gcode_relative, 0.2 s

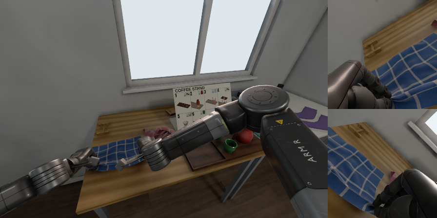R 477 22 874, 17 3 -98, 95 28 17, 0, tips 15 40 124, 23 50 126, 3 46 125, -12 47 122, -28 49 109. L 485 237 844, 19 -14 -97, -97 -14 -17, 0, tips 14 -39 125, 22 -51 126, 5 -51 125, -13 -47 121, -28 -49 109. Base. Camera 126 -11 1352, 82 -13 -55, -14 -99 1

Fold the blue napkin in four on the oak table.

T1 G91 G1 X-22.5 Y-3.1 Z-17.7 A-0.3 B0.4 C0.0 S0.1
T2 G91 G1 X-16.7 Y-1.7 Z-12.1
